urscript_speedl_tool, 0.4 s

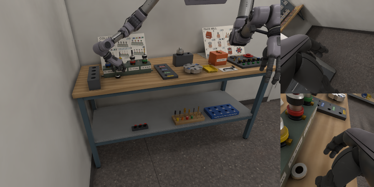R -189 455 1164, -7 96 28, 100 7 0, 52, tips 15 14 124, 23 80 126, 5 81 125, -11 40 66, -27 37 59. L 470 272 588, 0 100 0, 33 0 95, 96, tips 15 12 123, 26 -105 124, 5 -106 125, -16 -106 122, -40 -102 103. Base. Camera 1357, -2 49 87, 100 5 0

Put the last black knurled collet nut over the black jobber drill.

speedl(in_tool([0.090, -0.021, 0.093, -0.06, -0.16, -0.42]), a=5) # right
rq_move(117) # right
set_thumb([0.000, 0.000, 0.000]) # right
set_index([0.000, 0.000, 0.000]) # right
set_middle([0.000, 0.000, 0.000]) # right
set_ring([0.000, 0.000, 0.000]) # right
set_little([0.000, 0.000, 0.000]) # right
speedl(in_tool([0.000, 0.000, 0.000, 0.00, 0.00, 0.00]), a=5) # left
rq_move(0) # left
set_thumb([0.000, 0.000, 0.000]) # left
set_index([0.000, 0.000, 0.000]) # left
set_middle([0.000, 0.000, 0.000]) # left
set_ring([0.000, 0.000, 0.000]) # left
set_little([0.000, 0.000, 0.000]) # left
set_base([0.000, 0.000, 0.000])
